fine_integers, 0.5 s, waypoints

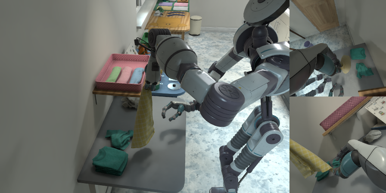R 508 51 916, 53 79 -30, 85 -52 11, 30, tips 21 33 153, 30 83 154, 6 83 154. L 609 238 1255, 24 -45 -86, 19 -85 50, 0, tips 21 -50 154, 30 -67 155, 6 -62 154. Base. Camera 456 1285 1892, 13 -82 -56, -99 -15 -1
50842,5139,91641,-18740,-11501,-14569,3001,2130,3272,15334,2990,8315,15441,596,8313,15411,60863,23784,125514,26026,3326,2608,0,2144,-5048,15365,3007,-6697,15544,607,-6214,15422,0,0,0

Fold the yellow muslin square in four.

50338,10463,92581,-18977,-10424,-15216,3053,2152,3279,15358,2987,8355,15449,600,8335,15419,60826,23794,125525,26022,3327,2611,0,2333,-6723,14785,2940,-5583,15151,573,-5767,15214,8,-2,1
